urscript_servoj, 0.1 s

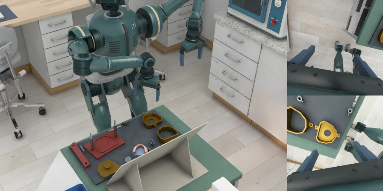R joints 104 24 -102 106 -80 81 -44, 405 -51 155, 0 -1 -100, -83 -56 0, 100. L joints -27 131 35 121 122 -73 47, 370 254 237, 0 0 -100, 0 -100 0, 110. Torso joints 416. Base. Camera 1635 -905 1297, -66 45 -61, 57 82 -1
servoj([1.8094, 0.4241, -1.7735, 1.8512, -1.3878, 1.4197, -0.7691]) # right
rq_move(23) # right
servoj([-0.4735, 2.2854, 0.6028, 2.1040, 2.1262, -1.2738, 0.8289]) # left
rq_move(0) # left
set_torso([0.416])
set_base([0.000, 0.000, 0.0000])

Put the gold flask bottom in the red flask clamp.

servoj([1.7395, 0.3784, -1.8342, 1.7621, -1.4521, 1.3543, -0.4823]) # right
set_base([0.000, 0.000, -0.0001])
